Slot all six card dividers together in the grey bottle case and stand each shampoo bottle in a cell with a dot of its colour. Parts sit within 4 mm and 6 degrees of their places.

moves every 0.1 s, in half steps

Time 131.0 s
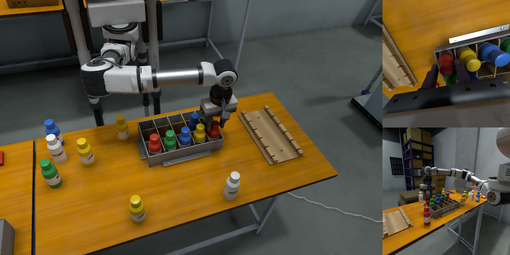C547 R531680417500600500406500466040e442627411

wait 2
R500488500
R501474498
R504454489
R507444473500500500508
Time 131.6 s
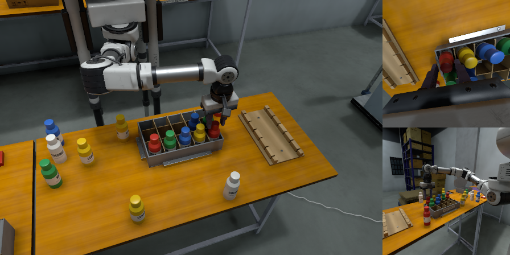C547 R532677416500600500406500466040e442625412

R513448447
R518464424
R522482406
R524494400
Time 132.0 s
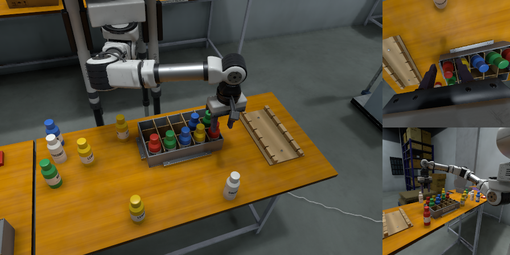C547 R535667401500600500406500466048e447623413

R524500399
R524502399
R524502399
R524502400
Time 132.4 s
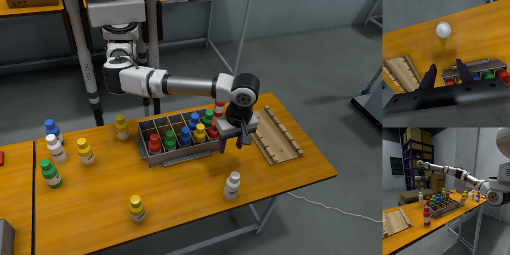C547 R540667383500600501406500466048e459626414

R521506414
R517510434
R511518459
R506520481
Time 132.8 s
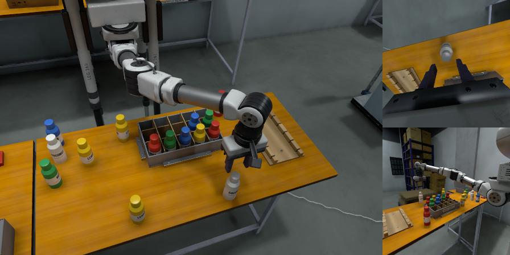C547 R544668366500600501406500466048e472629416

R502514494
R501506498500500500500
hold
hold
